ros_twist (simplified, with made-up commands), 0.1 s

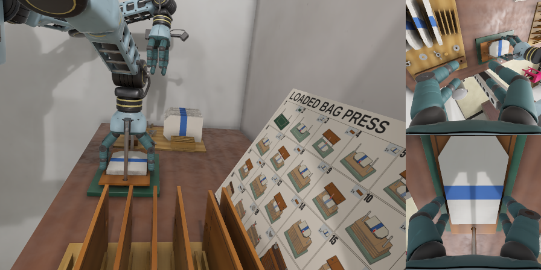R 409 69 46, 0 0 -100, 100 8 0, 99, tips 19 -57 131, 19 58 131, -19 58 131, -19 -56 131. L 448 358 265, -4 -37 -93, -10 -92 38, 50, tips 19 33 131, 19 -33 131, -19 -33 131, -19 33 131. Base. Camera 517 -639 333, 10 96 -27, 99 -7 10

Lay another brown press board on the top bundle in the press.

right_twist: {linear: {x: 0.002, y: -0.004, z: 0.055}, angular: {x: 0.00, y: 0.00, z: 0.00}}
right_gripper: {position: 0.102}
right_thumb: {thumb_x: 0.000, thumb_y: 0.000, thumb_z: 0.000}
right_index: {index_x: 0.000, index_y: 0.000, index_z: 0.000}
right_middle: {middle_x: 0.000, middle_y: -0.010, middle_z: 0.000}
right_ring: {ring_x: 0.000, ring_y: 0.000, ring_z: 0.000}
left_twist: {linear: {x: 0.000, y: 0.000, z: 0.000}, angular: {x: 0.00, y: 0.00, z: 0.00}}
left_gripper: {position: 0.050}
left_thumb: {thumb_x: 0.000, thumb_y: 0.000, thumb_z: 0.000}
left_index: {index_x: 0.000, index_y: 0.000, index_z: 0.000}
left_middle: {middle_x: 0.000, middle_y: 0.000, middle_z: 0.000}
left_ring: {ring_x: 0.000, ring_y: 0.000, ring_z: 0.000}
cmd_vel: {linear: {x: 0.000, y: 0.000}, angular: {z: 0.00}}
